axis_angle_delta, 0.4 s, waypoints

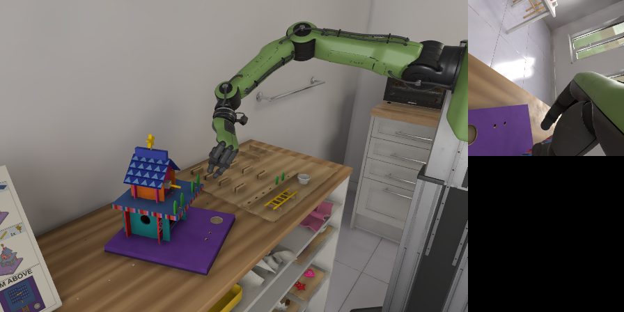R 495 -543 1048, 49 -20 -85, 46 88 6, 10, tips 15 29 124, 16 64 126, 6 44 74, -10 40 66. Base. Camera 1118 -23 1439, -74 -54 -39, -60 80 3

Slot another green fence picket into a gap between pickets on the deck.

position: -11.9 2.9 -8.6; rotation: 0.11 0.03 0.99 25.0; gripper: 1.0; thumb: 0.0 0.0 0.0; index: 0.0 -0.1 0.0; middle: 0.0 0.0 0.0; ring: 0.0 0.0 0.0
base: -0.2 0.0 0.0
